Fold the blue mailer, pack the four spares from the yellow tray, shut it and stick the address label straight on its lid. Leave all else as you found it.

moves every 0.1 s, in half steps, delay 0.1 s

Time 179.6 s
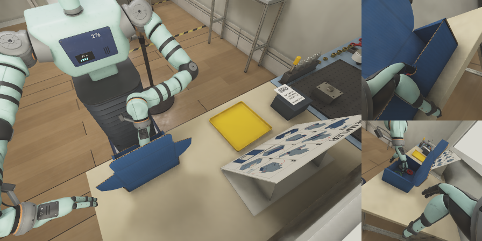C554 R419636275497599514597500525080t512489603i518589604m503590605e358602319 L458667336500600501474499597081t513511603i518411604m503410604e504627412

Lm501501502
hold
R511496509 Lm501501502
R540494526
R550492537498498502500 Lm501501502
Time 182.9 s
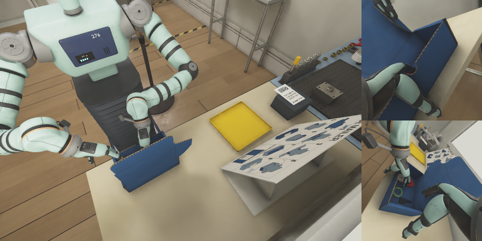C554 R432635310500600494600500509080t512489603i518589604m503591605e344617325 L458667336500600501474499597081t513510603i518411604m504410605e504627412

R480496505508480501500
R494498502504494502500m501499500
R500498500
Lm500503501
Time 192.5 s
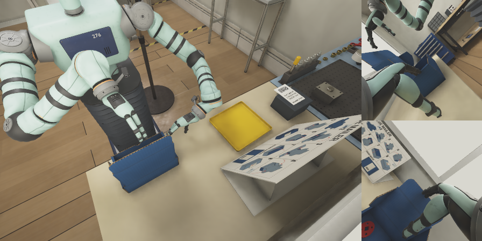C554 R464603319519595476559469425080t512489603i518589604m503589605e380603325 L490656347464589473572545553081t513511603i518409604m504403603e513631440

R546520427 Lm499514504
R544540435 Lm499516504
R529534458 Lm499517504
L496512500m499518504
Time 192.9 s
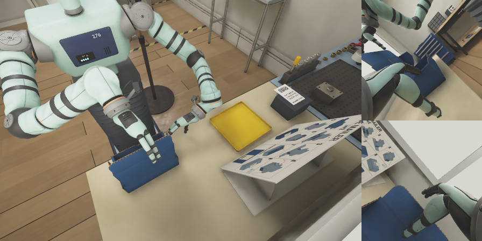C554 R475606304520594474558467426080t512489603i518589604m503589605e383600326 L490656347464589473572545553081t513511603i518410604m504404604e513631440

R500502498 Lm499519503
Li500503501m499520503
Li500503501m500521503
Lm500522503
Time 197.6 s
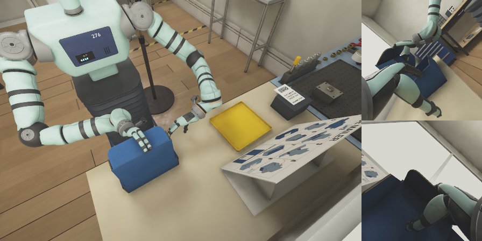C554 R467626316557538427523407470069t512501605i518586605m503581605e366627333 L490655347463589472572546552081t513510603i518418606m504410605e513631440

R488430539544500533500t500502500m500495500e522490499 Li499499500
R504418526544500535500t500507500i499494501m500498500e552484505 Li501491499
R518414507544500537500t501518499i499487502m500495500e581472509 Li501490498
R529414484546500537500t500499500i499500500m500499500e597452510 Lm500525501
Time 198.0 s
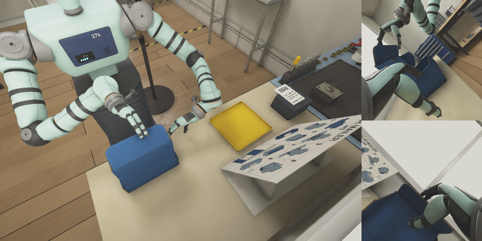C554 R465612323542572445544431443058t512508605i518582606m503575605e370625332 L490655347463589472572546552081t513510603i517417606m504409605e513631440

R542428463546500537500i500499499m500499500 Li501493498
R553448447546498537500i500499499e586408503 Li500496499m500526501
R553482445544500533500i501498500m500501500e560400494 Li500497499
R545516447540500532500i500495500m500501500e542410495 Lm500527501
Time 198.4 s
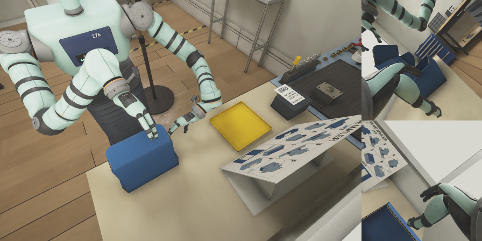C554 R475599315518595476560470426057t512506605i517578606m504574605e391610334 L490655347463589472572546552081t513510603i518411604m504409605e513631440

R528522462527502520500m500500499e524442499
R509510481m500499500
R500502492502502500500 Lm500527501
hold
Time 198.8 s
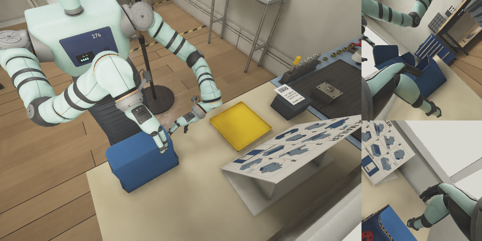C554 R479603310506600492562490422056t512505605i517574606m504573605e397597333 L490655347463589472572546552081t513511603i518411604m504409605e513631440

R498500498 Lm500528501
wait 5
Lm500529500
hold
hold
hold
Lm500529501
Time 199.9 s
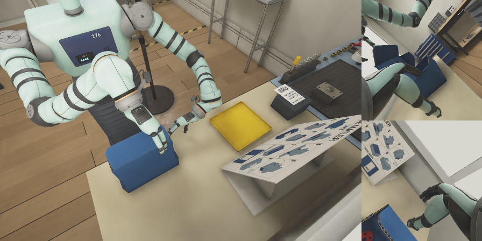C554 R479603310506600492561490422055t512505605i517573606m504573605e397597333 L490655347463589472572546552081t513511603i518411604m503410605e513631440

hold
hold
hold
hold
hold
hold
hold
hold
Lm500530501
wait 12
Lm500530501
hold
hold
hold
hold
hold
hold
Lm500530500
hold
hold
hold
hold
hold
hold
hold
Lm501531500
hold
hold
hold
hold
hold
hold
Lm500531499
hold
hold
hold
hold
hold
hold
hold
Lm500530499
hold
Lm500530500
hold
Lm500529500
hold
hold
hold
hold
hold
hold
hold
Lm501529500
hold
hold
R489520519502500500500
R476538538504500502500
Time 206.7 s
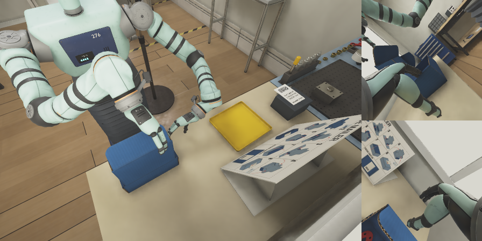C554 R479603310506600492561490422055t512505605i517573606m504573605e397597333 L490655347463589472572546552081t513511603i518411604m504411605e513631440

R469540548504500504500e480538497
R467536554506500506500m500501500e477524491 Lm500528500
R467542556508500507500e480528497
R469550554508500507500e482536505
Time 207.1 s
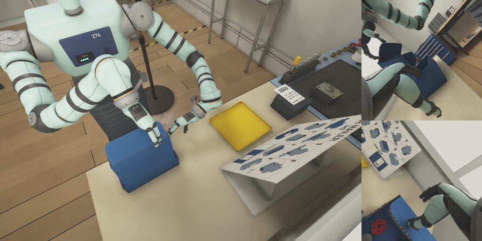C554 R473611320504600495562493421055t512506605i517573606m504573605e392605332 L490655347463589472572546552081t513511603i518411604m504411605e513631440

R473554548508500505500
R476556540506500506500
R482562529508500507500
R491568515511500509500t501500500i501504500
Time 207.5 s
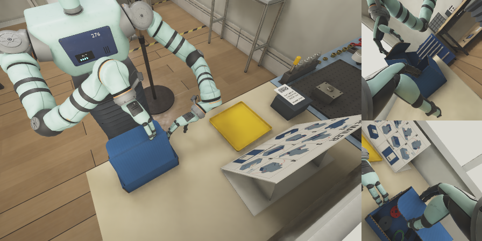C554 R467621332501600499562498421053t512504604i517570605m504571605e389613334 L489655347463589472572546552081t513511603i518411604m502411605e513631440

R498548500508502507500i501511500 Lm503528501
R500522494i501519501
Ri501525501
R501508490502500502500i500529501
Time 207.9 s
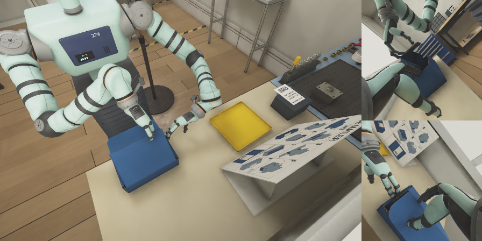C554 R465629335498600503562504421047t513505604i518556603m503574605e387617335 L490655347463589472572546552081t513511603i518411604m503410605e513631440

Ri500533500
Rt499500500i501536498
Ri501539497 Lm503528500
Rt500501500i500499500 Lm500489500
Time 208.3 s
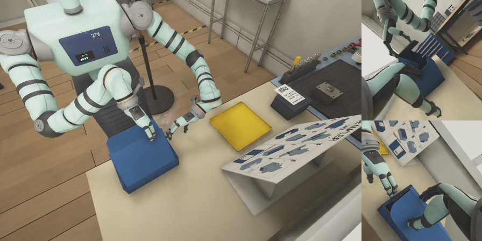C554 R465630334497600504562505421061t513504604i518581605m503574605e387618335 L490657347464589473572545553079t513511603i517407603m504430607e512632440

R494494504i500486503 Li500508503m499477500
R493490508490500495500t501502500i500483503 Li499509504m499477499
R493488510477500487500t501502500 Li500510504
R495486512473500484500 Li501511504
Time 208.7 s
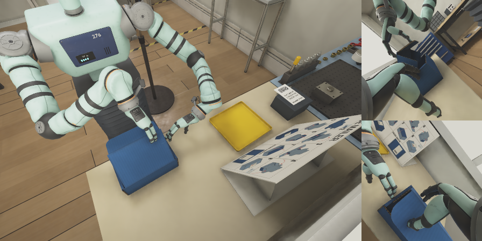C554 R465630334498600501562502421058t512505604i518578605m503574605e387618335 L490657347465590474572544553081t513511603i517405602m504416607e513631440

R495486514473498482500 Li502512504m500498499
R495490510479498487500 Li502513505
Li502514505
R498498500 Li502515505
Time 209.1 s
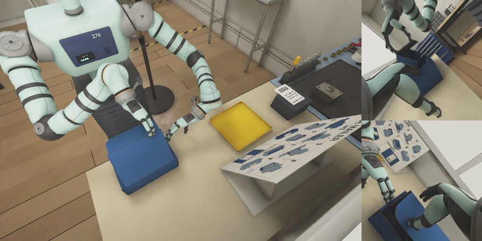C554 R465627336510598482561479424055t513506604i518574605m503574605e384620335 L490657347465590474572544553081t513511603i516406602m504411605e513631440

Rt500499500 Li502515505
Li502516505
Li503517505
hold
Rt500499501 Li503518505
Li502518505
Li502519505
Rt500499500 Li502520505
hold
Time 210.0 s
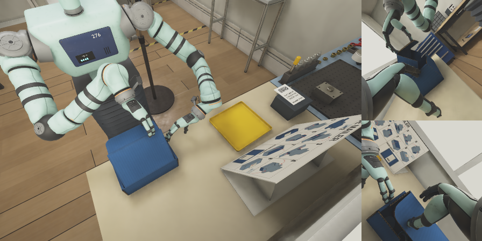C554 R465627336510598481561479424056t513505605i518574605m503574605e384620335 L490657347464590474572544554081t513511603i517408603m504411605e513631440

Li502521505
Rt500499499
Li500497499
Li499486497
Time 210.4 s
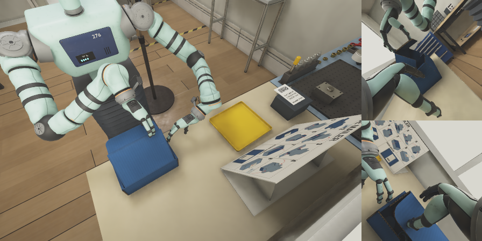C554 R465627336510598481561479424057t513504605i518574605m503574605e384620335 L490658347465590475573543554079t513510603i519427608m504411605e513631440

Rt500501500 Li499485496
hold
Li499496499
hold
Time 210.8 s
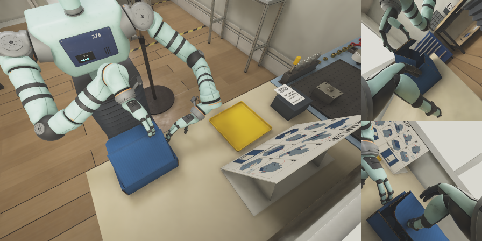C554 R465627336510598481561479424057t513505604i518574605m503574605e384620335 L490658347466591475573542554081t513510603i518412604m504411605e513631440

hold
Rt500501500
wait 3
Li500498499
hold
hold
Li500498499
Li500498499
Rt500502500
hold
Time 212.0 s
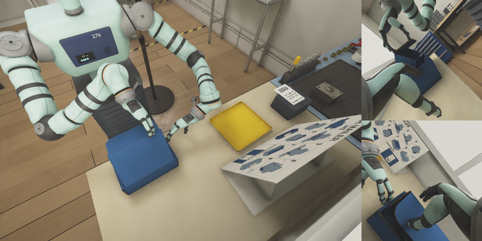C554 R465627336510598482561479424056t513505604i518574605m503574605e384620335 L490658347466591475573542554081t513510603i518414605m504411605e513631440

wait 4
L496484498500498500500
Rt500501501 L496472494500496500500
L492478493
R496498500502500500500 L488490495
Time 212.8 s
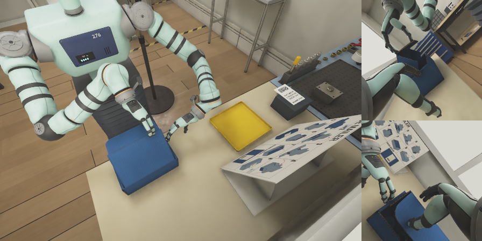C554 R465627336510598482561479424056t513505604i518574605m503574605e384620335 L490655346466591475572542555081t513510603i518414605m504411605e514630439

R498504494510500505500 L492502497
R499510486521498513500 L496510500
R499512484525498514500 L496514500i500496499
R497512484523498513500t499500499 L496516500m500502501
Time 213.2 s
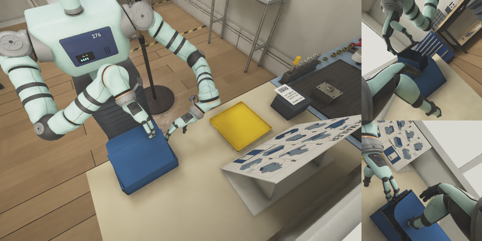C554 R465628335505599490562489423056t513505605i518574605m503574605e384619335 L489655345466590474572543555081t513510603i517413605m504409604e513630439

R497508488514498507500 L496514500i501497499m500504502
Ri500498500m500499500 L496512498m500506503
Rt500505500i500495500m500497500 Lm500508503
R498498500500500500500 Li500501500m500510503
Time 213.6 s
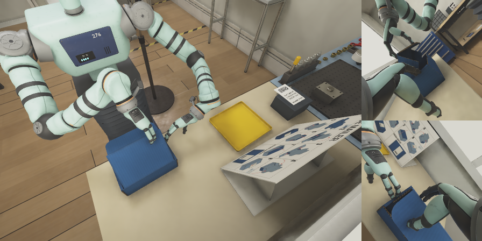C554 R465630333499600501564502423057t512504604i518574605m503574605e385618334 L489656345465590473571544554081t513511603i518409603m504404603e512631439

Rt501507500i500493500m500496500 Lm500512503
Rt500507500m500496500 Li500502501m499513504
Ri500494500 Li500502501m499514504
Rt500506500i500494500m500496500 Lm499515503
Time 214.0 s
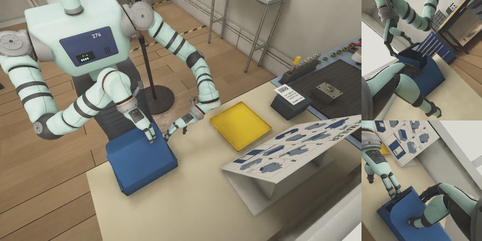C554 R465630333499600501564502423048t513509604i518570605m504570605e385618334 L489656345465589473571545554081t513511603i518409603m504404604e512631439

Li500502501m499516503
Rt500503500m500497500 Lm500516503
Ri500496500m500497500 Lm500517503
Rt500502500 Li500502500m500518503
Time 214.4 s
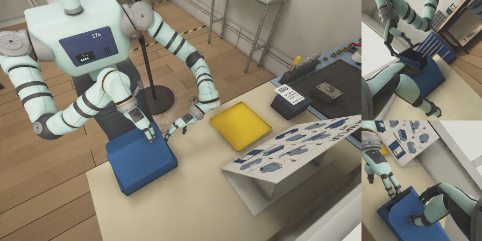C554 R465630333499600501564502423041t513513605i518566606m504566605e385618334 L488656345464589473571545554081t513510603i518411604m503406604e512631439

Rt500503500i500496500 Lm500519503
R496506496492500495500m500498500 Li500501500m499520503
R493516490481502483500t500502500 Lm499520503
R495524486475502480500 Lm500521503
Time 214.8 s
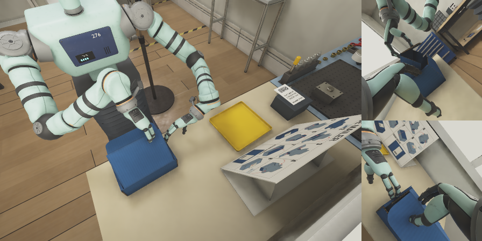C554 R465631333500600499563499423038t513513605i518563606m504563605e384619335 L488656345464589473571545554081t513510603i518412604m504406604e512631439

R499530486477500481500t499499500i500502500m500502500 Lm500522503
R505532482t498503500i500499500m500499500 Lm500522503
R510532475502500502500t498502500i500505500m500504500 Lm500523503
R511528477506500506500t497498500i500510500m500509500
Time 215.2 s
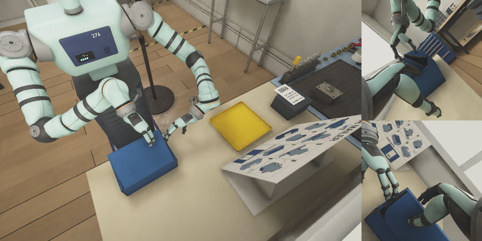C554 R465637330512598485562480424042t515508605i518563606m504563605e378624334 L488655345464589473571545554081t513510603i518412604m503407604e512631439

R505518486504500504500t496497500i500511500m500510500 Lm501524502
R500508492 Li500501500
Rt496502500 Li500502500m501525502
Rt496505500 Li500503500m500525502
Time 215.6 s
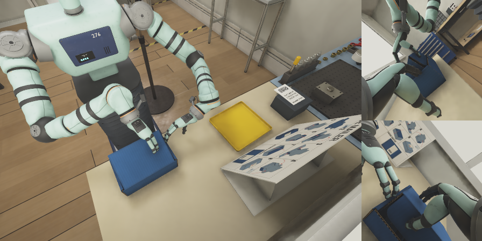C554 R467641328509599488562485423059t514500605i518573606m504572605e379623334 L488655345464589472571545554081t513510603i518412604m503407605e512631439

R498498498500500500500t496507500 L498498500500500500500i500503501m500526502
Li500504501
Rt496508500 L498502498i500498500m501509500
Li500496499m500485499
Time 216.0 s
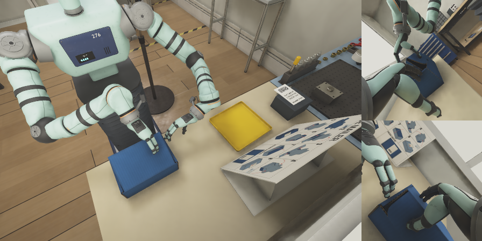C554 R467641327509599489562486423059t512502604i518575606m504574605e379623334 L488655345463588472571547553075t513510603i518416605m503430607e512632439

Rt499507500i499498500 Li500495499m500480498
R496500504 L496496502502500498500
R496512504t500506500 L496502502504500496500m500493499
R494522504t501506500i500497500 L496506504506500494500m500497500
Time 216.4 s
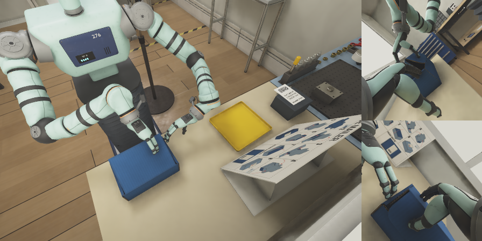C554 R467641327509599488562485423058t510504604i517575605m503575605e378624334 L488655345464589473571545554081t513511603i518411604m504413605e512631439

R490522507500500498500m500498500 L498506502
R491516509502500500500t502506500 L498504500
R491510511510500507500i500497500 Li501504502
R491504511515500513500m500496500 Li501505502
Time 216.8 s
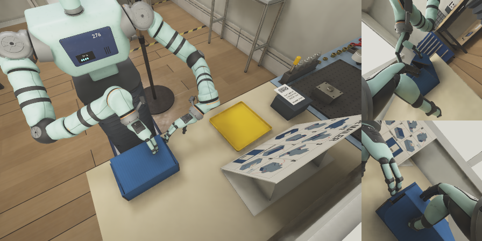C554 R466645329510599488562485423057t511505604i517574605m504576605e377626335 L488656346466591474572543555081t513510603i517407603m503410605e513631439

R493500508511498509500t501503500 Li501506502
Rt501498500m500496500
Rt500496501i501499500 Li501507502
hold
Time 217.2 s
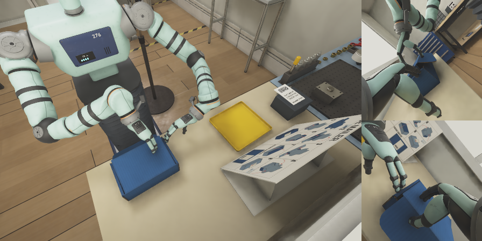C554 R465645331504600496563494423051t513509604i517572605m503574605e378626336 L488656345466590474572543555081t513511603i517408603m503410605e513631439

Rt500497500i500501500 Li501508503
hold
Li501509503
Ri500501500
Li501510503
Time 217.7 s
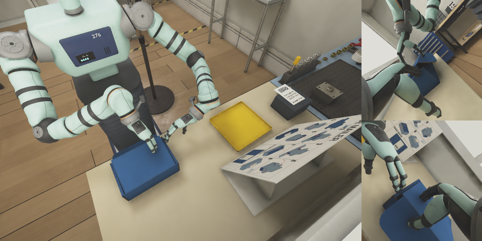C554 R464645331504600496563494423055t513505605i518573605m503574605e378626336 L488656345466590474572543555081t513511603i518409603m503411605e513631439

hold
Li501511503
L496502502i501512503
L500492504i501513503
L504478504i501514503
L505468486i500500501
L504470468i500492499
